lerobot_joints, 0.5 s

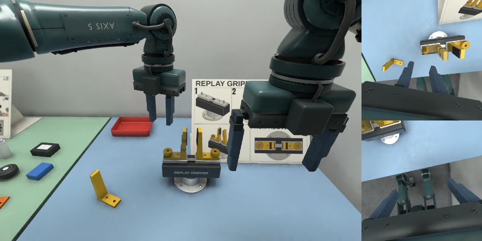R joints 129 42 -93 117 -54 97 -103, 325 -138 1034, 0 0 -100, 0 -100 0, 110. L joints 123 13 -108 71 -57 93 -149, 504 54 1012, 0 1 -100, -37 -93 -1, 36. Torso joints 264. Base. Head 1 29. Camera 120 1 1219, 87 1 -49, 1 -100 0
{"right_j1.pos": 129.0, "right_j2.pos": 42.0, "right_j3.pos": -92.9, "right_j4.pos": 116.9, "right_j5.pos": -53.6, "right_j6.pos": 97.4, "right_j7.pos": -103.4, "right_grip.pos": 100, "left_j1.pos": 122.6, "left_j2.pos": 13.0, "left_j3.pos": -108.4, "left_j4.pos": 70.6, "left_j5.pos": -57.2, "left_j6.pos": 92.7, "left_j7.pos": -148.5, "left_grip.pos": 33, "t1.pos": 264.4, "forward.pos": 0.0, "left.pos": 0.0, "turn_left.pos": 0.0, "pan.pos": 0.6, "tilt.pos": 29.1}

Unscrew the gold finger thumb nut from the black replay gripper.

{"right_j1.pos": 128.9, "right_j2.pos": 42.0, "right_j3.pos": -92.9, "right_j4.pos": 116.9, "right_j5.pos": -53.6, "right_j6.pos": 97.3, "right_j7.pos": -103.4, "right_grip.pos": 100, "left_j1.pos": 121.4, "left_j2.pos": 11.1, "left_j3.pos": -108.3, "left_j4.pos": 67.9, "left_j5.pos": -58.1, "left_j6.pos": 92.3, "left_j7.pos": -150.4, "left_grip.pos": 33, "t1.pos": 264.4, "forward.pos": -0.2, "left.pos": 0.1, "turn_left.pos": 0.0, "pan.pos": 0.6, "tilt.pos": 29.1}
